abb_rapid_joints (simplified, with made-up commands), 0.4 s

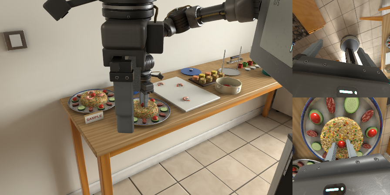R joints 73 38 -99 81 -69 -10 100, 534 -321 55, 0 0 -100, -54 84 0, 31. L joints 139 38 -135 99 -75 35 140, 514 370 441, 0 0 -100, 0 -100 0, 110. Torso joints 889. Camera 477 669 604, 4 -89 -46, -100 -5 1
T_ROB_R: MoveAbsJ [73.2,37.6,-99.1,81.1,-68.6,-10.0,100.0], v10, fine, tool0;
T_ROB_R: g_MoveTo 30.7;
T_ROB_L: MoveAbsJ [139.1,37.9,-134.6,98.6,-74.8,34.8,140.3], v10, fine, tool0;
T_ROB_L: g_MoveTo 110.0;
Set_torso [888.6];

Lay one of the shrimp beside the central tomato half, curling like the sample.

T_ROB_R: MoveAbsJ [73.8,37.9,-98.8,81.9,-69.3,-10.0,100.6], v10, fine, tool0;
T_ROB_R: g_MoveTo 38.6;
